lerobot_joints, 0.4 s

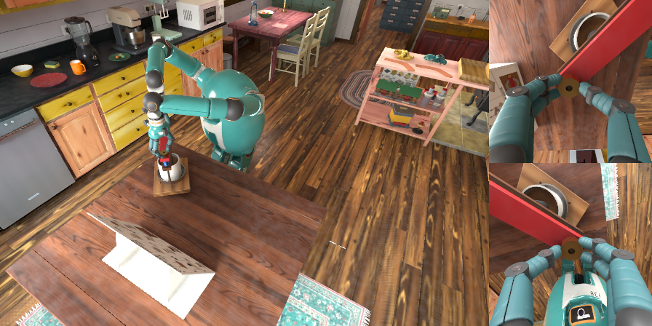R joints 140 25 -111 67 144 -81 143, 448 60 1167, 1 1 -100, 4 -100 -1, 23, tips 0 -21 145, 12 19 146, -12 20 146. L joints 114 54 -85 65 -69 100 -135, 545 216 1167, 0 0 -100, -99 -16 0, 23, tips 0 20 145, 12 -20 146, -12 -21 147. Torso joints 487. Base. Camera 918 1054 1898, -53 -52 -67, -72 70 3
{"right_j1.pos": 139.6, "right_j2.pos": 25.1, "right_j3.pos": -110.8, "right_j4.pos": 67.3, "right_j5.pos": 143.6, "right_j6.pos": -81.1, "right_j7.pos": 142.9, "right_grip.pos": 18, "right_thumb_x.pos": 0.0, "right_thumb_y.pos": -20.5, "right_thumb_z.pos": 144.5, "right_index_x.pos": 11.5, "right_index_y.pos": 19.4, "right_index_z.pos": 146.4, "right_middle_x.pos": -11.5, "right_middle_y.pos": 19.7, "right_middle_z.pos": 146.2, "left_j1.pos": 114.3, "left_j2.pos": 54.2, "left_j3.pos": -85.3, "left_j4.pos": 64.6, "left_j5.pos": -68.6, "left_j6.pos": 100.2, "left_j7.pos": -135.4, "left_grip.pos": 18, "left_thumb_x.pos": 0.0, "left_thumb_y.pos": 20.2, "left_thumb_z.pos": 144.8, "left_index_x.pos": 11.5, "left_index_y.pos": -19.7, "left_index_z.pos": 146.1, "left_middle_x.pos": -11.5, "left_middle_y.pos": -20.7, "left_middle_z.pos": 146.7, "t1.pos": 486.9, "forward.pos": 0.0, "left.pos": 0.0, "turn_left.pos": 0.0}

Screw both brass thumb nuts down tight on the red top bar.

{"right_j1.pos": 140.6, "right_j2.pos": 24.4, "right_j3.pos": -113.1, "right_j4.pos": 66.6, "right_j5.pos": 146.1, "right_j6.pos": -80.5, "right_j7.pos": 158.1, "right_grip.pos": 6, "right_thumb_x.pos": 0.0, "right_thumb_y.pos": -1.0, "right_thumb_z.pos": 136.5, "right_index_x.pos": 11.5, "right_index_y.pos": 4.2, "right_index_z.pos": 140.4, "right_middle_x.pos": -11.5, "right_middle_y.pos": 5.2, "right_middle_z.pos": 141.2, "left_j1.pos": 113.2, "left_j2.pos": 54.3, "left_j3.pos": -83.2, "left_j4.pos": 64.5, "left_j5.pos": -69.8, "left_j6.pos": 101.1, "left_j7.pos": -152.0, "left_grip.pos": 7, "left_thumb_x.pos": 0.0, "left_thumb_y.pos": 3.1, "left_thumb_z.pos": 137.8, "left_index_x.pos": 11.5, "left_index_y.pos": -7.7, "left_index_z.pos": 142.2, "left_middle_x.pos": -11.5, "left_middle_y.pos": -4.2, "left_middle_z.pos": 141.2, "t1.pos": 487.3, "forward.pos": 0.0, "left.pos": 0.1, "turn_left.pos": 0.0}
